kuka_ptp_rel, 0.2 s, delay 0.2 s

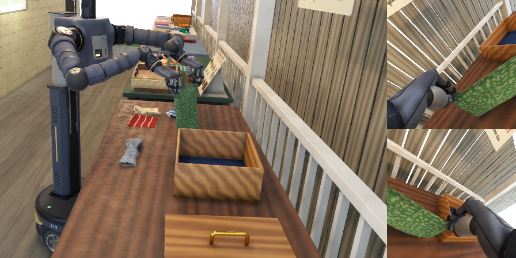R joints 63 40 -58 109 29 -80 56, 628 -161 243, 28 0 -96, 96 0 28, 0, tips 15 41 125, 24 49 125, 8 51 126, -10 43 56, -22 42 51. L joints 86 32 -87 105 35 -77 78, 628 82 244, 28 0 -96, -96 0 -28, 0, tips 13 -42 124, 24 -47 125, 4 -49 127, -10 -43 56, -22 -42 51. Torso joints 693. Base. Camera 1338 -1705 686, -35 88 -33, 92 39 8

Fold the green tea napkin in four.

R: PTP_REL {A1 -1.71, A2 1.20, A3 -0.12, A4 2.62, A5 0.44, A6 -1.19, A7 1.18}
L: PTP_REL {A1 -0.50, A2 0.73, A3 -1.36, A4 2.95, A5 -0.12, A6 -1.09, A7 2.37}
SET_torso({t1 1.0})
